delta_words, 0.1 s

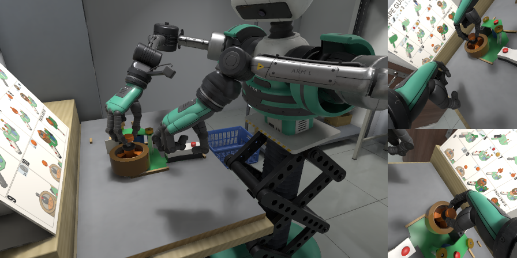R -179 313 610, 1 100 -1, -65 0 -76, 23, tips 15 29 124, 24 67 125, 6 68 125, -10 40 59, -21 40 53. L -28 286 465, -1 100 -1, 100 1 -3, 26, tips 16 -19 107, 17 -75 107, 7 -44 74, -10 -41 66, -21 -39 59. Base. Camera 440, 0 43 90, 100 1 0

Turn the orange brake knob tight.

R right 1 up 2 cw 26 close 15t501521493i499489497m500486495r500501497l500501499 L right 0 open 1t501500499m500500500l499500499 B500500500
